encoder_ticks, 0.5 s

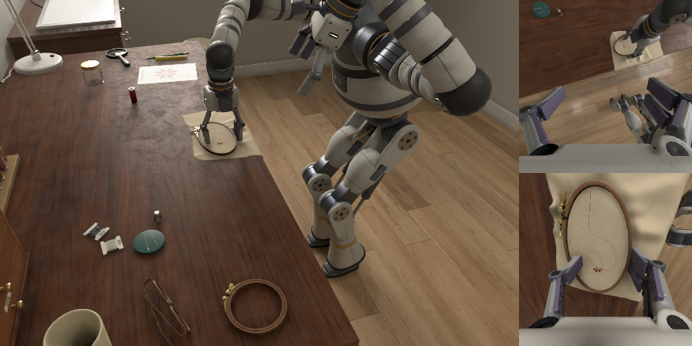R joints 129 -9 70 61 112 77 151, 469 81 20, 3 0 -100, -100 -8 -4, 78. L joints 157 76 99 114 -60 -103 -146, 340 290 278, 33 -28 -90, -29 -94 18, 120. Torso joints 359. Camera 647 992 627, -23 -74 -62, -95 30 0
3516,1948,2840,2747,3317,2919,3767,78,3831,2913,3169,3342,1365,878,383,120,359

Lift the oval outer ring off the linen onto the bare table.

3507,1932,2845,2692,3329,2944,3729,118,3831,2913,3169,3341,1365,878,384,120,359
